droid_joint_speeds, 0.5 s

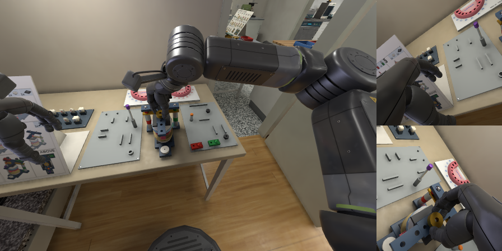R joints 120 28 -88 107 81 -72 54, 501 0 971, -1 0 -100, 87 49 -1, 21, tips 13 29 124, 24 65 126, 6 64 125, -9 40 60, -21 40 55. L joints 147 67 -99 135 90 -92 75, 394 248 1013, 1 0 -100, -99 -17 -1, 74, tips 15 -2 124, 24 -91 126, 7 -92 125, -10 -40 66, -21 -39 59. Torso joints 167. Base. Camera 173 -17 1246, 67 -16 -72, -20 -98 4

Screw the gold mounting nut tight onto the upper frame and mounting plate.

[0.25, -0.65, -0.29, -0.45, 0.23, -0.97, 1.93, 0.94, 0.000, 0.000, 0.000, 0.000, 0.000, 0.000, 0.000, 0.000, 0.000, -0.002, 0.003, -0.004, -0.001, 0.004, -0.007, -0.01, 0.00, -0.01, 0.00, -0.01, 0.01, 0.00, 0.22, 0.000, 0.000, 0.000, 0.000, 0.000, 0.000, 0.000, 0.000, 0.000, 0.000, 0.000, 0.000, 0.000, 0.000, 0.000, 0.003, 0.000, 0.000, 0.000]
